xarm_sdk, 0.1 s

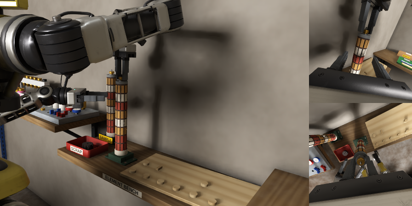R 464 -49 334, 0 0 -100, -29 -96 0, 30. L 425 9 256, 55 -83 1, -83 -55 2, 72. Base. Camera -305 -626 442, 85 48 -21, 50 -87 3
right.set_servo_cartesian([464.5, -48.7, 333.9, -179.8, 0.0, -16.6])
right.set_gripper_position(235)
left.set_servo_cartesian([424.7, 8.9, 256.2, 65.5, -89.0, 58.1])
left.set_gripper_position(558)
base.move(0.0, 0.0, 0.0)

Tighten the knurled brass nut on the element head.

right.set_servo_cartesian([464.5, -48.7, 333.9, -179.8, 0.0, 4.4])
left.set_servo_cartesian([424.7, 8.9, 255.9, 63.6, -89.0, 60.0])
